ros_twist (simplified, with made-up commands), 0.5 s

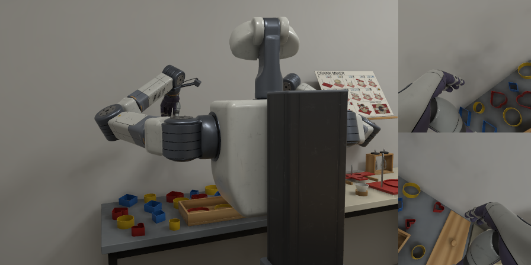R 555 -284 1142, 0 0 -100, 100 0 0, 96, tips 15 -12 123, 21 106 124, 4 106 125, -13 107 122, -28 104 102. L 626 151 1181, 0 0 -100, -100 0 0, 96, tips 15 12 123, 21 -106 124, 4 -106 125, -13 -107 122, -28 -104 102. Base. Camera -653 364 1281, 96 -24 -11, -25 -97 -3

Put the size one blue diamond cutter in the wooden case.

right_twist: {linear: {x: 0.001, y: 0.001, z: 0.000}, angular: {x: 0.00, y: 0.00, z: 0.00}}
right_gripper: {position: 0.096}
right_thumb: {thumb_x: 0.000, thumb_y: 0.000, thumb_z: 0.000}
right_index: {index_x: 0.000, index_y: 0.000, index_z: 0.000}
right_middle: {middle_x: 0.000, middle_y: 0.000, middle_z: 0.000}
right_ring: {ring_x: 0.000, ring_y: 0.000, ring_z: 0.000}
right_little: {little_x: 0.000, little_y: 0.000, little_z: 0.000}
left_twist: {linear: {x: 0.000, y: 0.000, z: 0.000}, angular: {x: 0.00, y: 0.00, z: 0.00}}
left_gripper: {position: 0.096}
left_thumb: {thumb_x: 0.000, thumb_y: 0.000, thumb_z: 0.000}
left_index: {index_x: 0.000, index_y: 0.000, index_z: 0.000}
left_middle: {middle_x: 0.000, middle_y: 0.000, middle_z: 0.000}
left_ring: {ring_x: 0.000, ring_y: 0.000, ring_z: 0.000}
left_little: {little_x: 0.000, little_y: 0.000, little_z: 0.000}
cmd_vel: {linear: {x: 0.017, y: -0.273}, angular: {z: -0.238}}
